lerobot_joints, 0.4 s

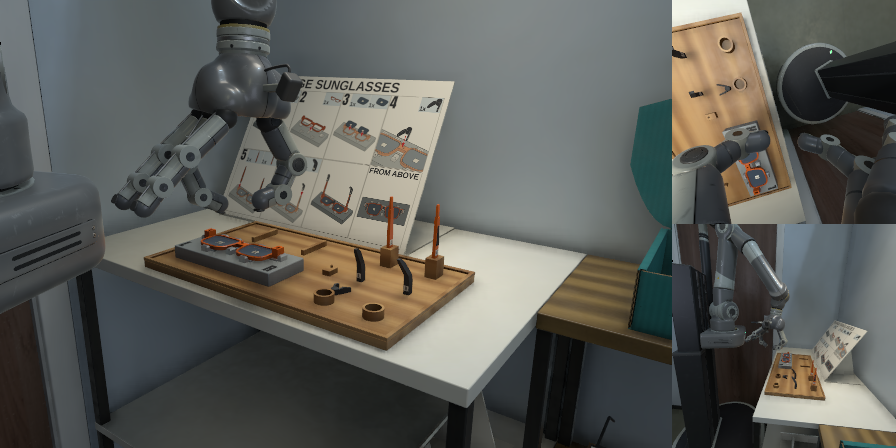R joints -49 3 -79 141 -17 53 172, 302 -155 131, -14 -1 -99, -82 56 11, 33, tips 0 -29 158, 30 125 157, 0 27 160, -30 125 157. Torso joints 734. Camera -272 -459 305, 91 29 -29, 31 -95 1
{"j1.pos": -49.1, "j2.pos": 2.8, "j3.pos": -78.6, "j4.pos": 140.6, "j5.pos": -16.5, "j6.pos": 53.5, "j7.pos": 172.0, "grip.pos": 22, "thumb_x.pos": 0.0, "thumb_y.pos": -29.0, "thumb_z.pos": 157.9, "index_x.pos": 30.3, "index_y.pos": 124.9, "index_z.pos": 156.6, "middle_x.pos": 0.0, "middle_y.pos": 27.0, "middle_z.pos": 160.1, "ring_x.pos": -30.3, "ring_y.pos": 124.9, "ring_z.pos": 156.8, "t1.pos": 734.1}

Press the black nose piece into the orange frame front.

{"j1.pos": -45.7, "j2.pos": 5.1, "j3.pos": -76.8, "j4.pos": 140.0, "j5.pos": -14.1, "j6.pos": 53.8, "j7.pos": 171.3, "grip.pos": 21, "thumb_x.pos": 0.0, "thumb_y.pos": -28.9, "thumb_z.pos": 158.6, "index_x.pos": 30.3, "index_y.pos": 123.9, "index_z.pos": 156.7, "middle_x.pos": 0.0, "middle_y.pos": 27.4, "middle_z.pos": 159.9, "ring_x.pos": -30.3, "ring_y.pos": 124.9, "ring_z.pos": 156.7, "t1.pos": 733.8}
